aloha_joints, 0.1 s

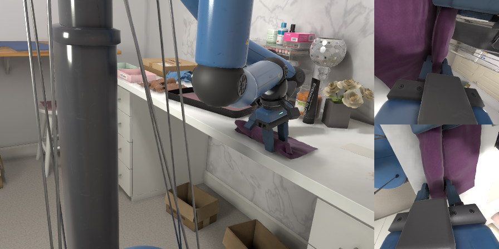R joints -28 -9 102 -7 -80 -63, 405 -76 771, 26 0 -96, 96 1 26, 45. L joints -20 36 29 15 -108 -70, 411 40 777, -70 -1 -71, -71 -1 70, 25. Torso joints 707. Base. Camera -302 -709 1126, 50 80 -32, 86 -51 6
[-0.343, 0.633, 0.514, 0.258, -1.887, -1.227, 0.27, -0.483, -0.153, 1.777, -0.124, -1.388, -1.092, 0.47, 0.707, 0.000, 0.000, 0.000]

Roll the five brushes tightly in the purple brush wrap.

[-0.343, 0.633, 0.514, 0.258, -1.887, -1.227, 0.25, -0.483, -0.153, 1.779, -0.124, -1.390, -1.092, 0.46, 0.707, 0.000, 0.000, 0.000]
